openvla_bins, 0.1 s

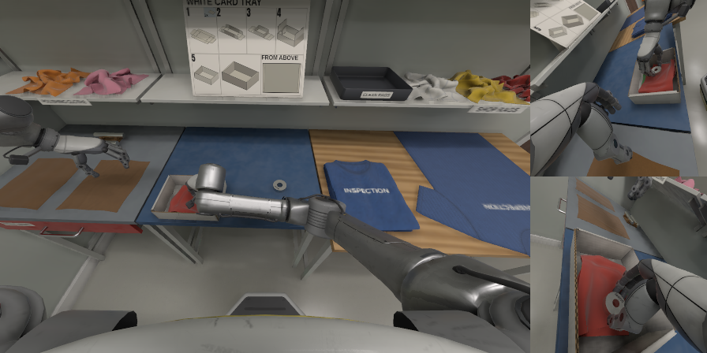R -252 87 703, -2 63 78, -76 -51 39, 38, tips 13 19 134, 25 74 136, 7 73 136, -11 67 132. L -539 -25 615, -1 64 77, -82 44 -37, 75, tips 11 -6 134, 25 -96 135, 7 -97 135, -11 -97 132. Base. Head 0 50. Camera 630, 0 -64 -77

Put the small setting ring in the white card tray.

128 128 128 128 128 128 56 128 130 128 128 126 128 128 126 127 128 127 128 128 128 128 128 128 128 183 128 128 128 128 128 128 128 128 128 128 128 128 128 128 128 128 128
